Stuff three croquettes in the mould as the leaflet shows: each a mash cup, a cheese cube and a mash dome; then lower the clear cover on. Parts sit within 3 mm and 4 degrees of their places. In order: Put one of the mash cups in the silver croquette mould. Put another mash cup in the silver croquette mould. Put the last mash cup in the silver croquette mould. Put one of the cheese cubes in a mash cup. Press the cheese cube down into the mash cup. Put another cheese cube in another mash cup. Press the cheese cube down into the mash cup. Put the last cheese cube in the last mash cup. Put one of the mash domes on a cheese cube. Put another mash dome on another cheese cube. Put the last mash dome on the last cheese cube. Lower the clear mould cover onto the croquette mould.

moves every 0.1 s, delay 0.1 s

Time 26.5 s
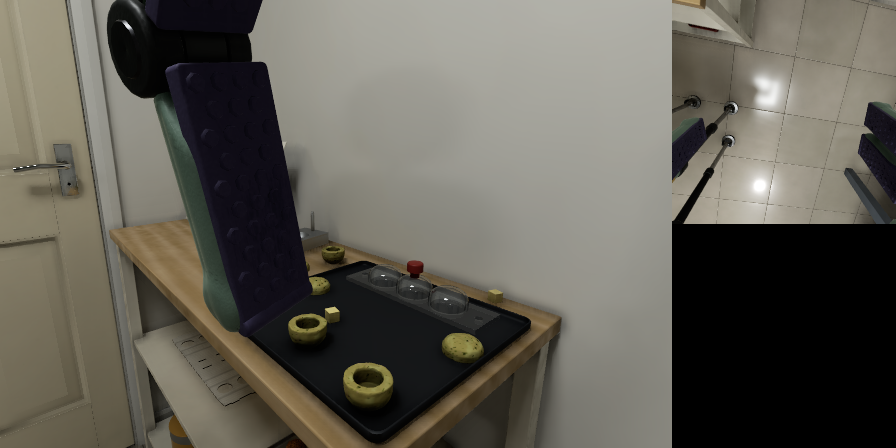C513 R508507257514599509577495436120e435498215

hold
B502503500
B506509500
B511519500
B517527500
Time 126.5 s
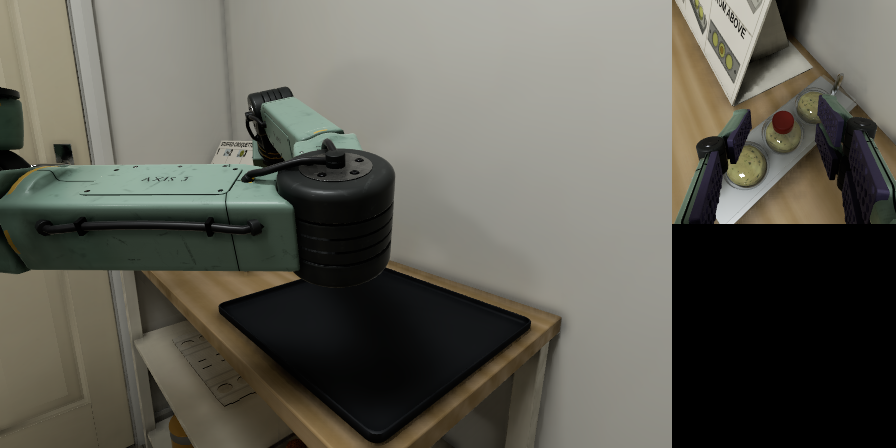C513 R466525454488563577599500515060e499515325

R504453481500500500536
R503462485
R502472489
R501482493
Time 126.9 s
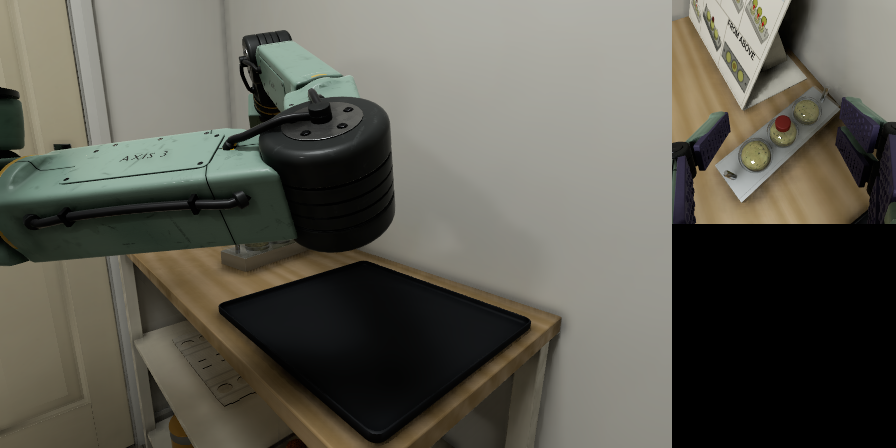C513 R467507447489563577599499515094e498506321

R501490496
hold
hold
R500500500
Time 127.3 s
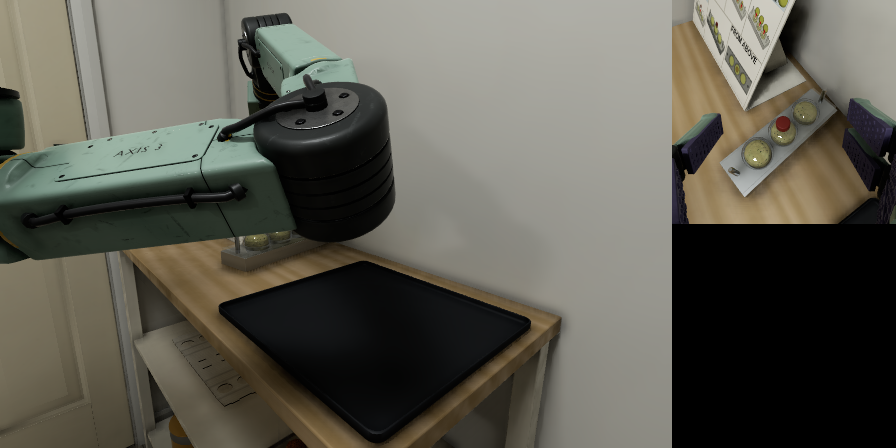C513 R468503445489563577599499515099e498504320

hold
hold
hold
hold
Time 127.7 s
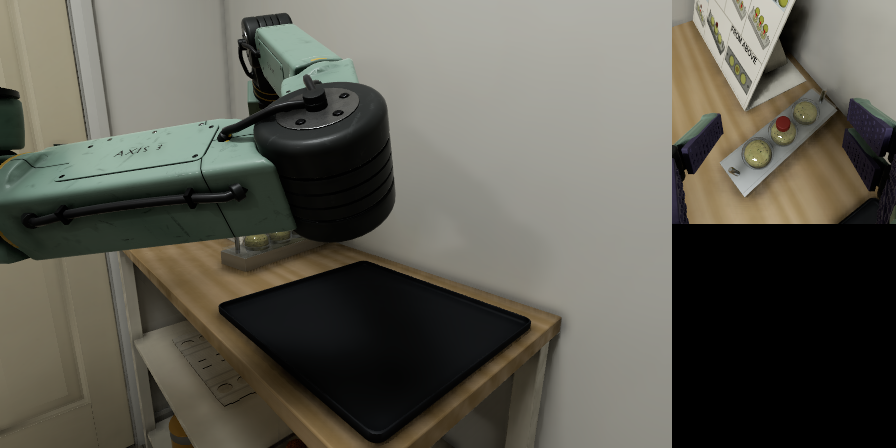C513 R468503445489563577599499515100e498504320

hold
hold
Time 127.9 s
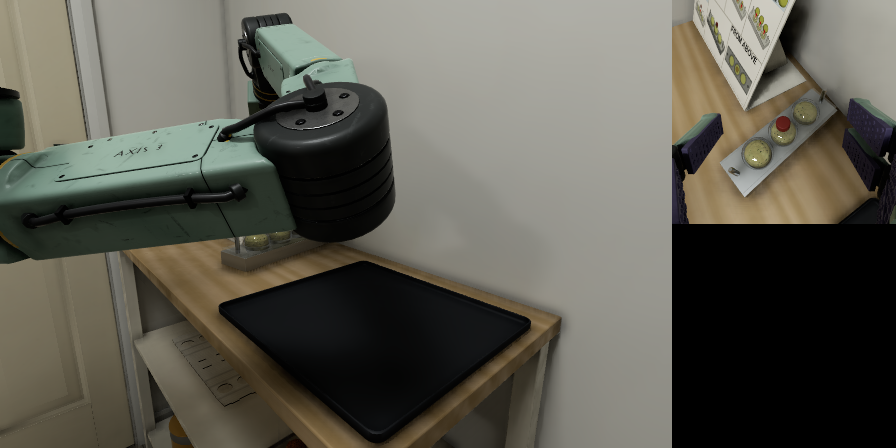C513 R468503445489563577599499515100e498504320

hold
hold
hold
hold
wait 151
done
